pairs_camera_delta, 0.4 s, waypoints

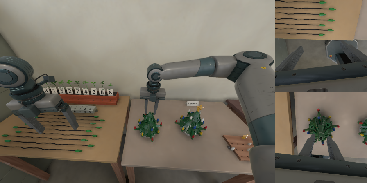R 78 126 568, 0 82 58, 99 6 -9, 41. L -343 158 398, 0 82 58, 99 -7 10, 128. Base. Camera 1373, 0 -82 -58

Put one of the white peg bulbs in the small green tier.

R: position x=+70 y=-21 z=-39 rotation rx=-0.2 ry=-0.2 rz=+0.0 | L: position x=+1 y=+0 z=+0 rotation rx=+0.1 ry=+0.0 rz=+0.0 | base forward=+0 left=+0 turn_left=+0.0
